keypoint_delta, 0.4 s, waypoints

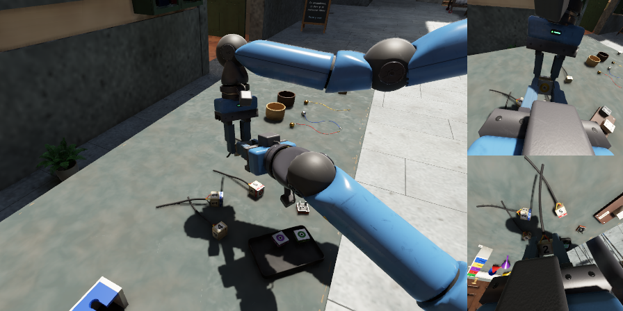R 18 386 580, 8 96 -27, 91 4 42, 30. L 39 356 533, -40 33 85, 91 4 41, 28. Camera 550, 1 58 81, 100 -1 0

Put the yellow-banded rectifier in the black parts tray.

R518505505508503516481503508 L560498425506590442529593449
